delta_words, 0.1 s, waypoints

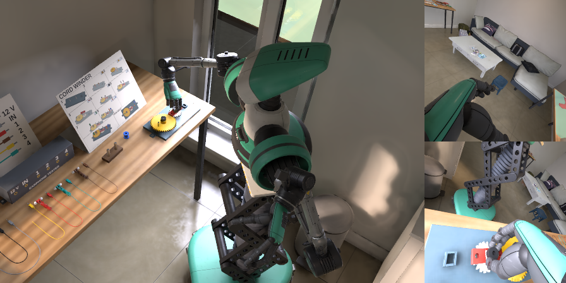R -59 1551 1713, -2 100 0, 41 1 -91, 17, tips 16 30 124, 24 62 125, 6 64 125, -10 40 61, -21 40 55. L 158 1044 657, -84 53 -14, -26 -15 95, 96, tips 15 12 123, 21 -106 124, 4 -106 125, -13 -107 122, -28 -104 102. Base. Camera 1613, 6 72 69, 100 -8 0

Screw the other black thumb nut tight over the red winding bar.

R near 1 tipnear 1 cw 42 close 15t500514496i499495499m500492498r500500497l500500497 L right 1 tipaway 0 B500500499
